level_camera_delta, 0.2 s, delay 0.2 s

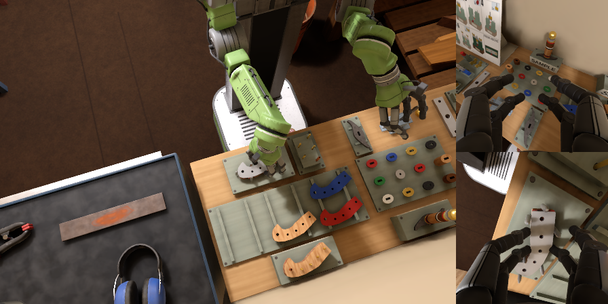R 100 1052 290, -2 100 -4, 70 -1 -71, 62, tips 18 -8 146, 18 69 147, -18 37 147, -18 -9 146. L 469 852 334, 54 64 -54, -70 0 -71, 60, tips 18 38 147, 18 -38 147, -18 -20 147, -18 20 147. Base. Camera 1082, -1 96 29, 100 1 0

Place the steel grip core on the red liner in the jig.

R502500500500500500485t500504498i500500500m500484497r500511495 L500500501500500500499t500500500i500500500m500500500r500500500 B500500500
